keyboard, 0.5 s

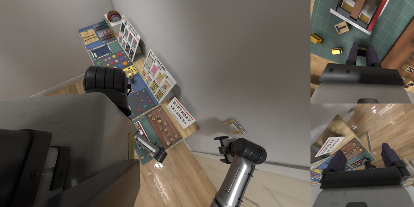R 355 607 -18, 0 100 0, 9 0 -100, 94. L -22 921 -12, -32 91 27, 65 0 76, 25. Base. Head 85 68. Camera 1776, 0 93 38, 100 0 0

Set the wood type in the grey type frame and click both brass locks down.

L> a40 r35 w45 e7 x6
